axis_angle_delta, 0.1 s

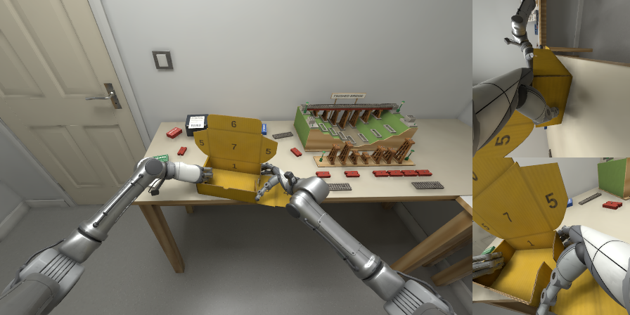R 662 -95 888, 13 84 -53, 98 -21 -8, 104, tips 6 -31 121, 25 131 121, 7 132 121, -11 128 122. L 711 116 882, 70 -34 -63, 35 93 -11, 10, tips 17 -38 133, 25 -63 135, 7 -64 135, -11 -66 131. Base. Camera 139 -3 1479, 75 -2 -66, -2 -100 0

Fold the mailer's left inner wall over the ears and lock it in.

right position: 0.1 0.2 0.0; rotation: 0.00 -0.01 -1.00 1.1; thumb: -0.1 1.0 0.6; index: -0.1 -0.4 0.2; middle: 0.0 -0.3 0.1; ring: 0.0 0.0 0.0
left position: 0.4 -0.2 0.1; rotation: -0.14 -0.99 -0.01 0.8; gripper: 1.6; thumb: 0.0 0.4 0.0; index: 0.0 -0.6 0.0; middle: 0.0 -0.5 0.0; ring: 0.0 -0.5 0.0
base: 0.0 0.0 0.0
